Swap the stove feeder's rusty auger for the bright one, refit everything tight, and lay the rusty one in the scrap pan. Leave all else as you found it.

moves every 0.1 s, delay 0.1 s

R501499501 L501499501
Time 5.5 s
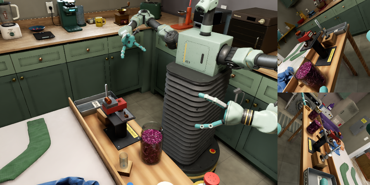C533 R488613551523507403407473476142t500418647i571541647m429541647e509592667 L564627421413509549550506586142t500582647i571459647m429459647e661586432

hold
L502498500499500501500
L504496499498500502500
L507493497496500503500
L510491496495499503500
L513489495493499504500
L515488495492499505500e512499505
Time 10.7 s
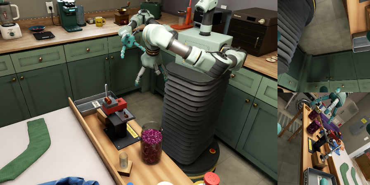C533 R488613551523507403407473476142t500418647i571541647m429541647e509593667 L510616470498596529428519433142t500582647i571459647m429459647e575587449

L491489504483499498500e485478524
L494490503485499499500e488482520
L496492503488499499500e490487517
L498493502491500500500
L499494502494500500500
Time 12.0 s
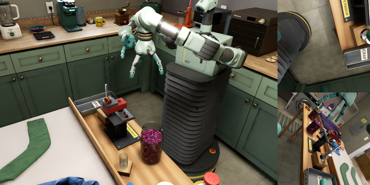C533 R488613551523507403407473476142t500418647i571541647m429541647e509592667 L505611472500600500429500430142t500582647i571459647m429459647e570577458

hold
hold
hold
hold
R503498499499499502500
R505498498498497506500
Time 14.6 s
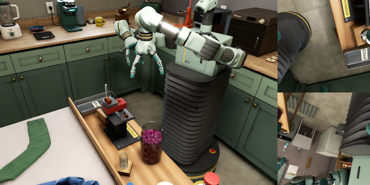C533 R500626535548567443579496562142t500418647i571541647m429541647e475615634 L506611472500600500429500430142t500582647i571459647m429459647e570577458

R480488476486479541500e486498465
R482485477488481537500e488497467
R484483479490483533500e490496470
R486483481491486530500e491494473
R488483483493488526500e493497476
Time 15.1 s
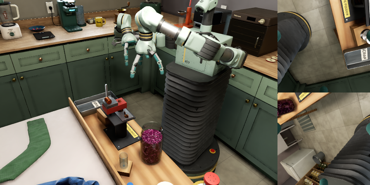C533 R490620525521577440541549577142t500418647i571541647m429541647e469613619 L506611472500600500429500430142t500582647i571459647m429459647e570577458

R491484485494490522500e495496479
R493485488496492517500e496496483
R496489492497495513500e497498488
R498492495498497508500
hold
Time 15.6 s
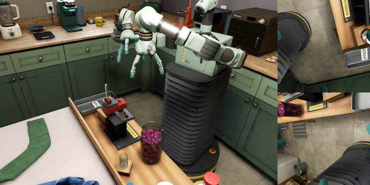C533 R485614519506577436512563577142t500418647i571541647m429541647e467611610 L506611472500600500429500430142t500582647i571459647m429459647e570577458

hold
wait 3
R503497500
hold
hold
hold
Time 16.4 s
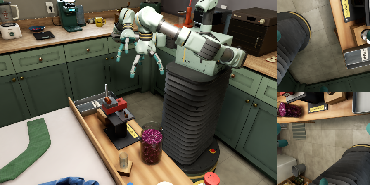C533 R485613518506577436512563577142t500418647i571541647m429541647e467611609 L506611472500600500429500430142t500582647i571459647m429459647e570577458

B501501499
B506505496
B515511491
R502499497 B526519484
B535526479
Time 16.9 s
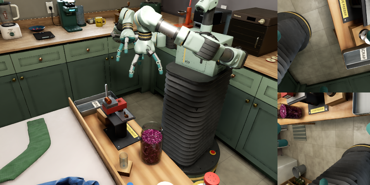C533 R484613517504576435513564576142t500418647i571541647m429541647e467611607 L504610470500600499428500431142t500582647i571459647m429459647e568577455

B543532474
B548535471
B551537469
B551536469
B549535470
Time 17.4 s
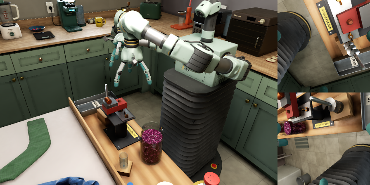C533 R474613498498577436521563575142t500418647i571541647m429541647e467611592 L489611449500600500421500439142t500582647i571459647m429459647e553577430

B544532473
B537528477
B529521482
B520514488
B509507494
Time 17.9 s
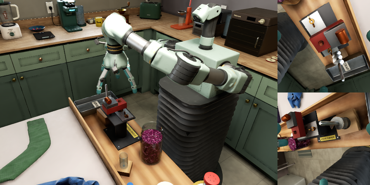C533 R465613484492577436527563573142t500418647i571541647m429541647e466611579 L475611434500600500416500446142t500582647i571459647m429459647e536577409

hold
hold
hold
hold
hold
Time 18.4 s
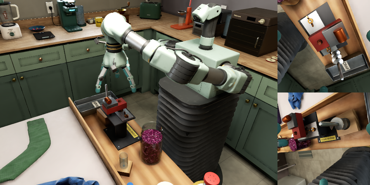C533 R465613485492576436528563572142t500418647i571541647m429541647e465611577 L475611435500600500416500446142t500582647i571459647m429459647e534577407

hold
hold
R502498501500500501500
R502498501
hold
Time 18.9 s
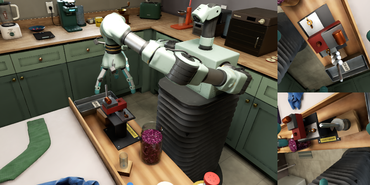C533 R464613484492577436527563572142t500418647i571541647m429541647e465611577 L475611434500600500416500446142t500582647i571459647m429459647e534577407

hold
Lt500498499i497502500m503502500
Li485509505m515509505
Lt500498500i479512506m521512506
Lt500495500i479512504m521512504
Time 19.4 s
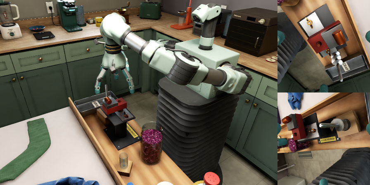C533 R464613484492577436527563573142t500418647i571541647m429541647e465611577 L474611434500600500416500446129t500580646i560466650m440466650e534577407

Li479512502m521512502
Lt500495500i479512500m521512500
Lt500492500i479512498m521512498
Lt500492501i480511497m520511497
Lt500494500i485508496m515508496
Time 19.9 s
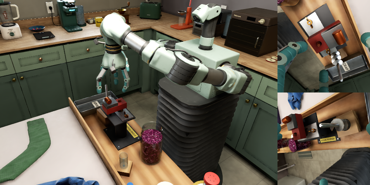C533 R464613484492577436527563573142t500418647i571541647m429541647e465611577 L474611434500600500416500446079t500571646i531482651m469482651e534577407

Lt500498500i490506496m510506496
hold
hold
L502506500
L501514500
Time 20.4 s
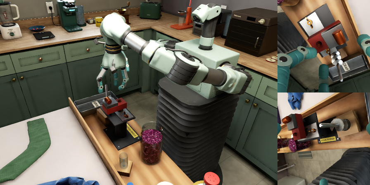C533 R464613484492577436527563573142t500418647i571541647m429541647e465611577 L474611434500600500416500446057t500567647i519489647m481489647e534577407

L500523499
L500527499
L500528499
L501526500
L501523500
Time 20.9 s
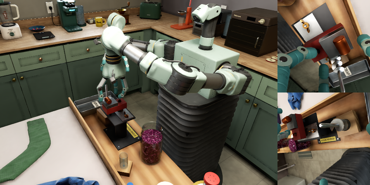C533 R464613484492577436527563573142t500418647i571541647m429541647e465611577 L474622434500600500416500446057t500567647i518489647m482489647e533585403

L502519500
L502511500
L502504500
hold
hold
